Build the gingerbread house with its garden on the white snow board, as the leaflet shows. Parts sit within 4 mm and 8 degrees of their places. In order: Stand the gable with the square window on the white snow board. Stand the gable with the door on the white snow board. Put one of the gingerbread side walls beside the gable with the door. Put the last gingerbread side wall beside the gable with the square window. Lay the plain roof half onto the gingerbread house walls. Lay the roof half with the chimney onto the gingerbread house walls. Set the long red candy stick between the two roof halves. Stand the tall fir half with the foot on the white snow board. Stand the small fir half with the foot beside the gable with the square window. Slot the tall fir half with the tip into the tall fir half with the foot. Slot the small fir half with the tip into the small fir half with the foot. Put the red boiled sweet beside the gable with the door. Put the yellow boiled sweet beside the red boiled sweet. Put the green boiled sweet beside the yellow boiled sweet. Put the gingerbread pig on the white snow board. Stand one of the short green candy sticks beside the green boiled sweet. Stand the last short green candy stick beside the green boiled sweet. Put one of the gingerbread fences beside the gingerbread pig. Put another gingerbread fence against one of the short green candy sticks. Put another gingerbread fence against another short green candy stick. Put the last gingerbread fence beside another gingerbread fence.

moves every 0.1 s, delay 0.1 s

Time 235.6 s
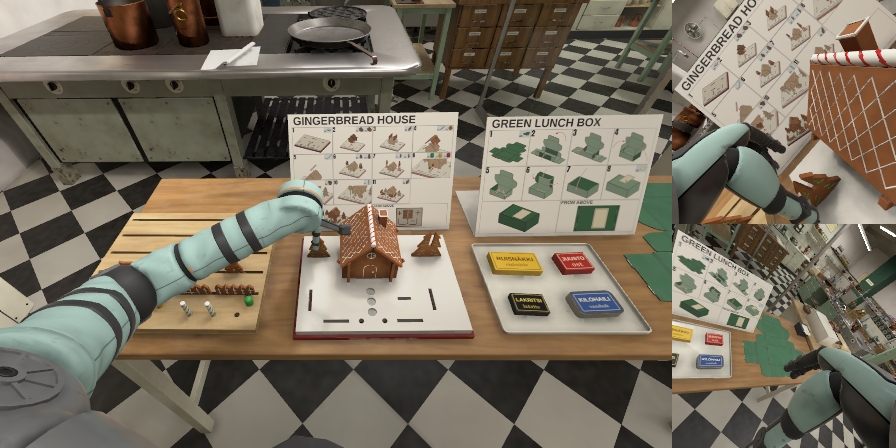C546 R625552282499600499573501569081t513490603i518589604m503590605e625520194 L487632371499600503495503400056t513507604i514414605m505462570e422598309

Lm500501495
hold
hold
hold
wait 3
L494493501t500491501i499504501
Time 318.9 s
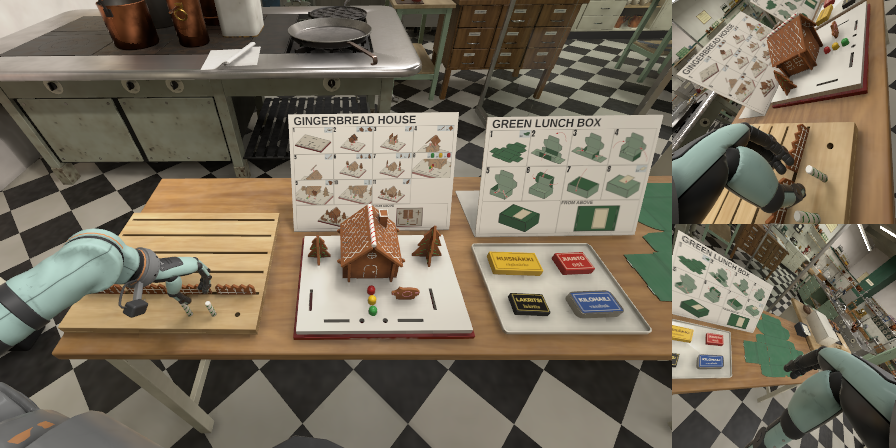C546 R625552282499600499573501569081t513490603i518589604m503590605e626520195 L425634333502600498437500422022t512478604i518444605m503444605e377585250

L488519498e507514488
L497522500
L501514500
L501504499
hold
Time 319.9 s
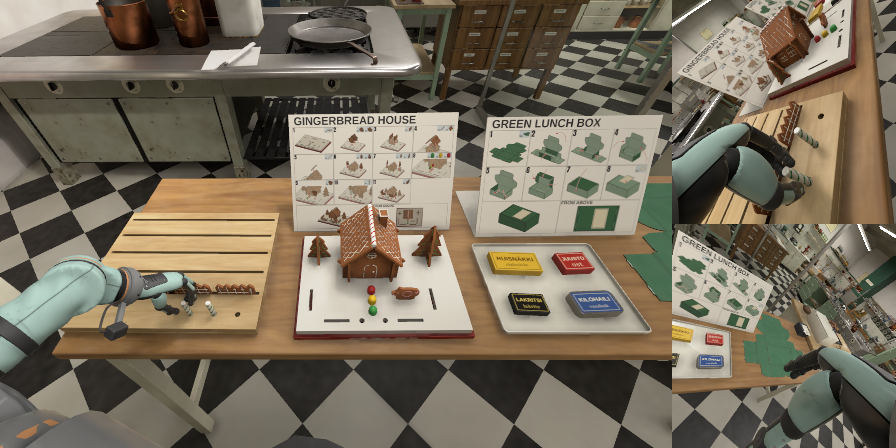C546 R625552282499600499573501569081t513490603i518589604m503590605e626520195 L421642332502600501435502424015t512475604i518447605m503448605e379590247

Lt500497501m500505500
Lt500496500i500505500m500505500
Lt500494500i500507500m500505500
Lt500494500i500507500m500505500
Lt500499499m500501499
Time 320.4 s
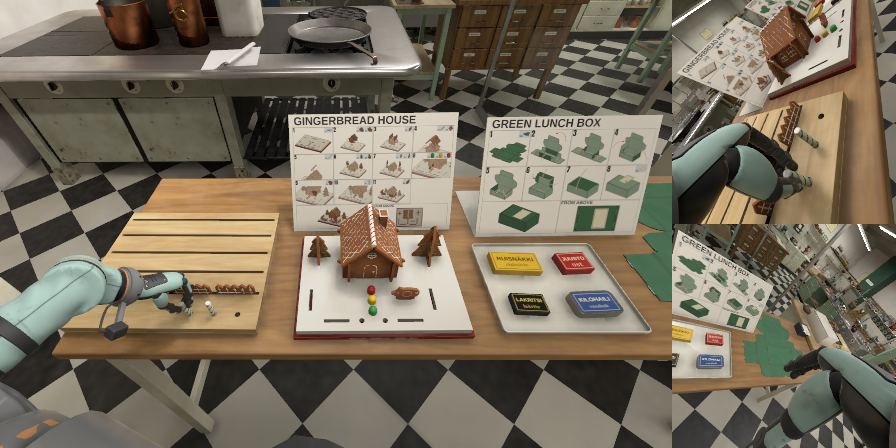C546 R625552282499600499573501569081t513490603i518589604m503590605e626520195 L421642332502600501435502424004t512470605i518453607m503455606e379590247

Lt501495498i499504498m501501499
Lt501491496i499506496m501502498
Lt502489497i499504497
L500499500t501492498
hold
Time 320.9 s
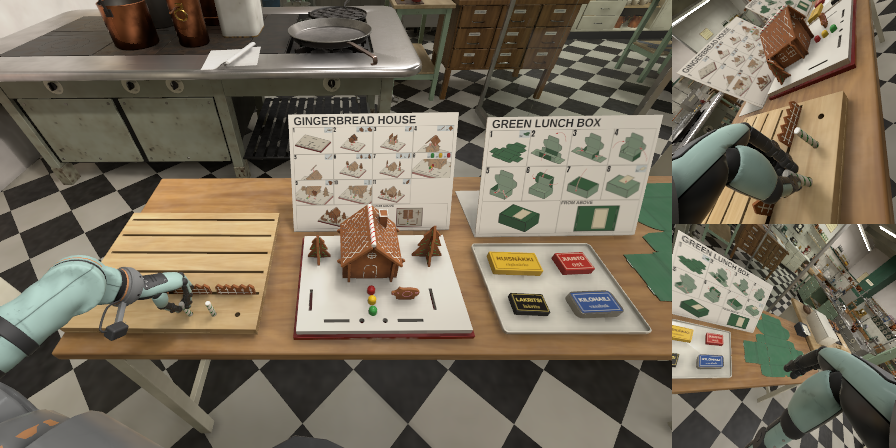C546 R625552282499600499573501569081t513490603i518589604m503590605e626520195 L421642332502600501435502424002t513469604i518454605m504455605e379590247

hold
hold
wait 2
L501498500t501492497
hold
Li499506498m500503499
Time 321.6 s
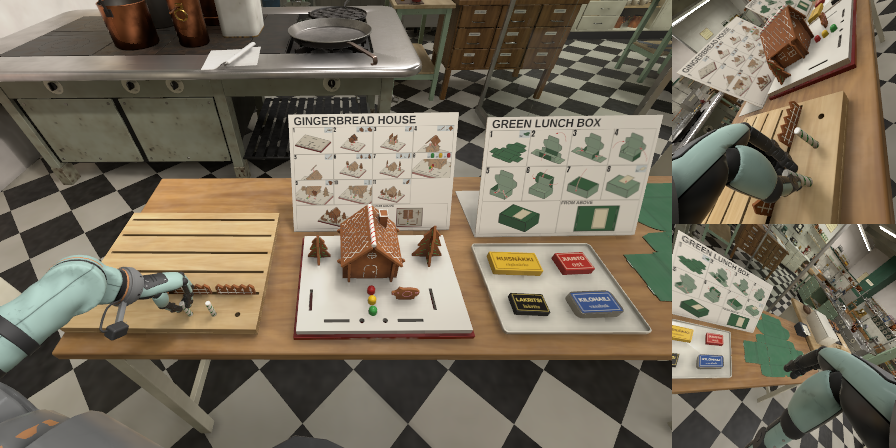C546 R625552282499600499573501569081t513490603i518589604m503590605e626520195 L421642332502600501435502424002t513469604i518454605m504455605e379590248

hold
hold
Lt502492498
hold
hold
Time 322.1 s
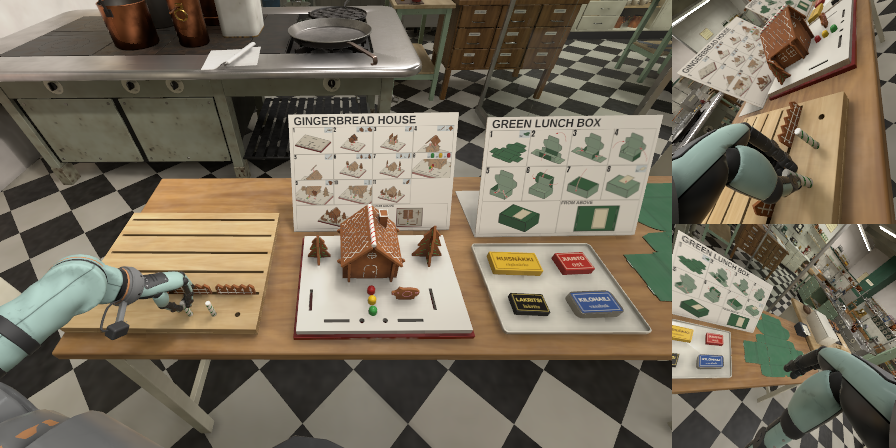C546 R625552282499600499573501569081t513490603i518589604m503590605e626520195 L421642332502600501435502424002t513469604i517454606m504455605e379590248

Li500507497
Li500506498
Lt500492497
hold
hold
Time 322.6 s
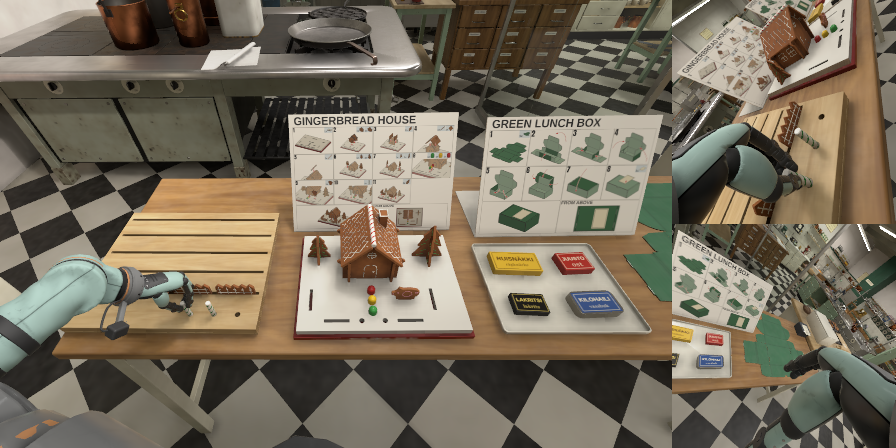C546 R625552282499600499573501569081t513490603i518589604m503590605e626520195 L421642332502600501435502424002t513469604i518453606m504455605e379590248

hold
L500488500
L500476500
L503468499
L507464499
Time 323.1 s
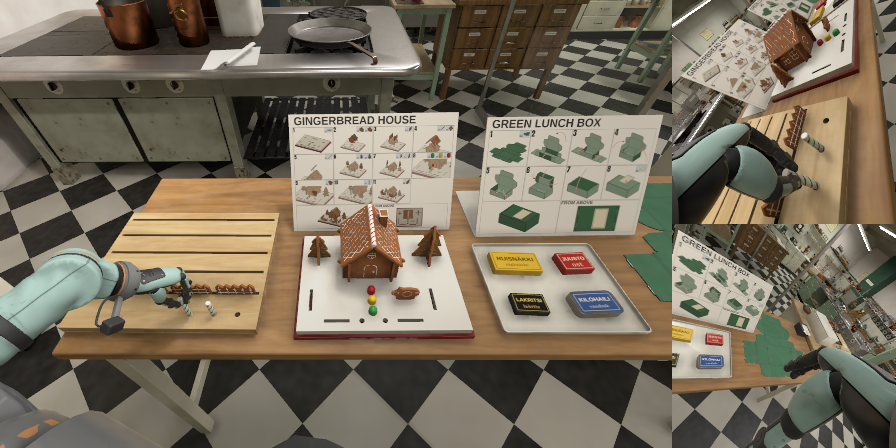C546 R625552282499600499573501569081t513490603i518589604m503590605e626520195 L421635332501600502435502424002t513469604i518453606m504455605e377584248

L518464499
L531467498500499500500e496489516
L541478498
L547490498500499499500
L549499498500498499500
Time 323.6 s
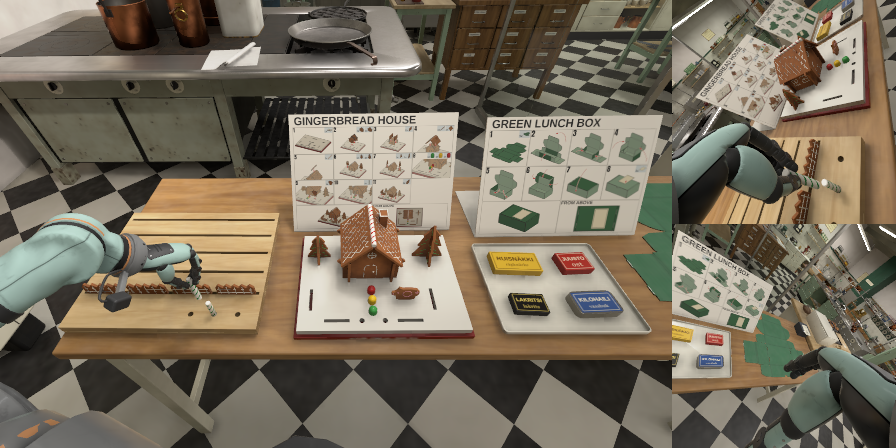C546 R625552282500600499573501569081t513490603i518589604m503590605e626520195 L437620332501600502436502423002t513469604i518453606m504455605e375579259

L550503498e515520534
L550503498500499499500e521526535
L551503497500499499500e526528536
L550504497500499499500e532529535
L550504497500499499500e538530533
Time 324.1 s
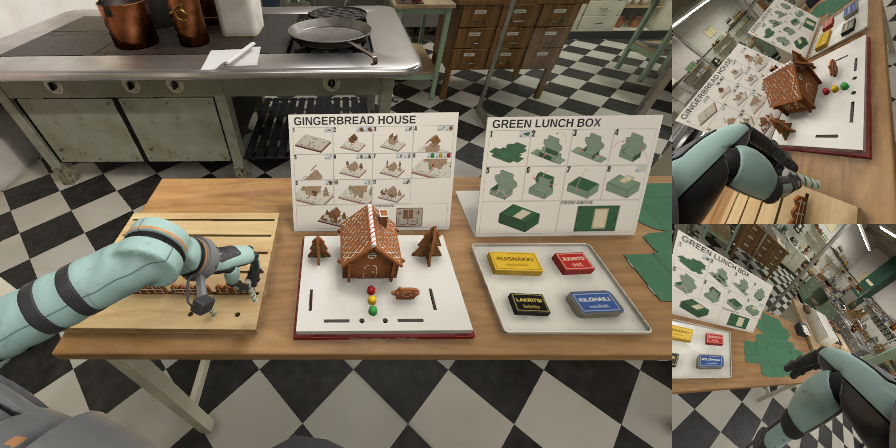C546 R625552282500600499573501569081t513490603i518589604m503590605e626520194 L464622331501600502439502421002t513469604i518454606m504455605e387593279

L550503497500499500500e541530530
L550503497500499500500
L550503497500499499500
L549504497500499499500
L549504496500499499500
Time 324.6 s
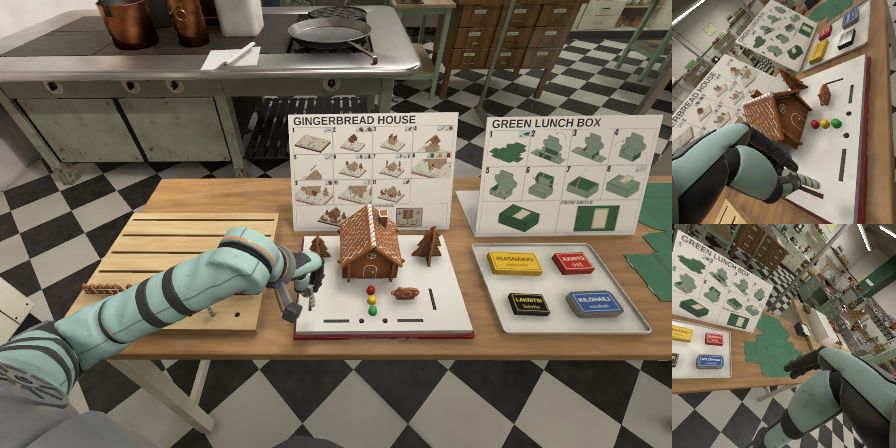C546 R625552282499600499573501569081t513490603i518589604m503590605e625520194 L492625330501600501441502420002t513469604i518453606m504455605e412607293

L548503496500498500500
L548503497
L545505497501499499500
L535509498
L523511498
